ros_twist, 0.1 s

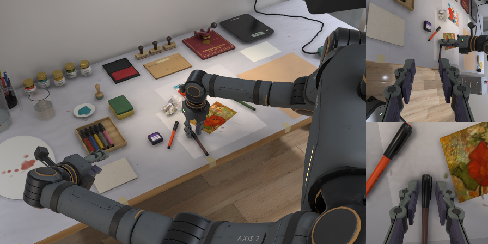R 470 -480 22, 12 -14 -98, -76 -65 0, 24. L 613 -104 222, -4 -84 -55, -41 -49 77, 34. Camera 183 518 975, 23 -72 -66, -96 -27 -5

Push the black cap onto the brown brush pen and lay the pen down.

right_twist: {linear: {x: 0.000, y: 0.000, z: 0.000}, angular: {x: 0.00, y: 0.00, z: 0.00}}
right_gripper: {position: 0.024}
left_twist: {linear: {x: 0.000, y: 0.000, z: 0.000}, angular: {x: 0.00, y: 0.00, z: 0.00}}
left_gripper: {position: 0.034}
